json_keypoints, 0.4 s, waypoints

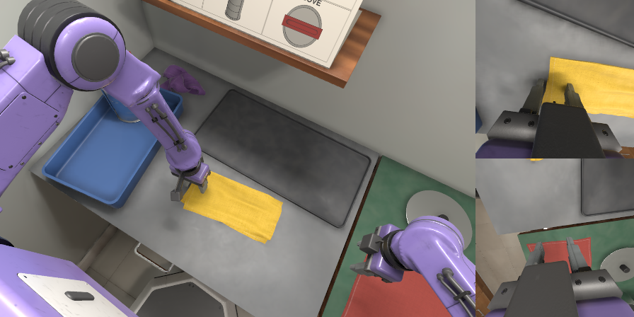R 455 -288 152, -1 8 -100, 100 9 0, 46. L 423 165 18, 0 -6 -100, 15 -99 6, 44. Base. Camera 219 -79 798, 40 22 -89, 55 -84 4
{"right": {"points": [456.0, -298.3, 271.1, 422.4, -291.2, 151.5, 488.1, -285.1, 151.6]}, "left": {"points": [422.4, 172.7, 137.9, 427.9, 133.8, 20.1, 418.0, 196.8, 16.1]}, "base": [0.0, 0.0, 0.000]}

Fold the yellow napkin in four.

{"left": {"points": [422.6, 172.5, 132.2, 428.1, 133.6, 14.4, 418.2, 196.6, 10.5]}}
